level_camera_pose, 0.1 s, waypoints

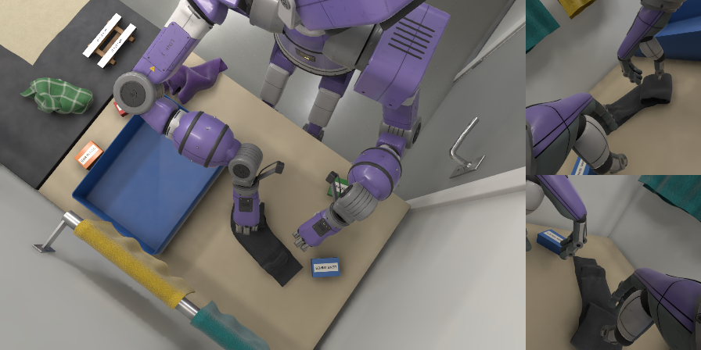R -30 1230 73, 0 100 -4, -5 -4 -100, 30, tips 15 24 124, 21 69 125, 4 69 125, -13 70 121. L 124 1218 37, 0 100 0, 78 0 62, 40, tips 15 -19 124, 21 -75 125, 4 -75 125, -12 -75 122. Base. Camera 1302, 0 99 15, 100 0 0
R493807268500600496495496400030t500500500i500500500m500500500r500500500 L531804259500600500578500562040t500500500i500500500m500500500r500500500 B500500500

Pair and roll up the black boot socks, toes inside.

R493807272500600493495493400030i500499500r500499500 L531804259500600500578500563041i500499500
